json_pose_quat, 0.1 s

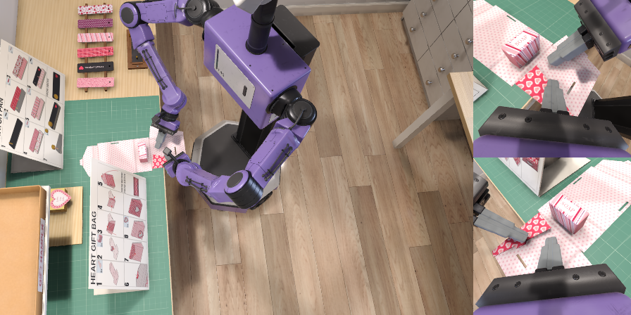R 394 -97 19, 64 31 -70, 44 -90 0, 0. L 396 -30 24, -1 -71 -71, -100 2 0, 0. Base. Camera 674 524 1638, -29 -23 -93, -78 62 9
{"right": {"position": [0.394, -0.097, 0.019], "rotation": [0.087, -0.898, -0.209, -0.377], "gripper": 0.000}, "left": {"position": [0.396, -0.030, 0.024], "rotation": [0.273, 0.647, -0.659, 0.269], "gripper": 0.000}, "base": [0.000, 0.000, 0.000]}

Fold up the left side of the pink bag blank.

{"right": {"position": [0.395, -0.097, 0.014], "rotation": [0.088, -0.900, -0.209, -0.372]}, "left": {"position": [0.400, -0.015, 0.037], "rotation": [0.288, 0.642, -0.653, 0.282]}}
